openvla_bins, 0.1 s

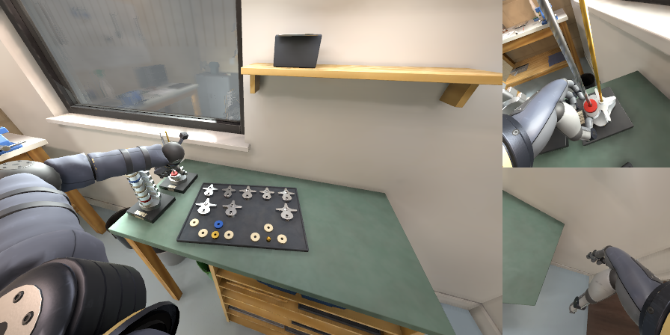R 545 144 269, 0 81 59, 51 -51 70, 96, tips 15 -12 123, 21 106 124, 4 106 125, -13 107 122, -28 104 102. L -348 25 762, 8 53 85, 97 15 -19, 26, tips 16 -18 106, 17 -75 108, 6 -44 74, -10 -40 65, -21 -39 59. Base. Head 30 36. Camera 554, 0 -81 -59

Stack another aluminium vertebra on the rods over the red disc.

128 128 128 128 128 128 255 128 128 128 128 128 128 128 128 128 128 128 128 128 128 128 138 133 118 129 122 127 83 128 132 131 126 123 130 128 128 128 128 127 129 128 128 128 128 128 128 128 128
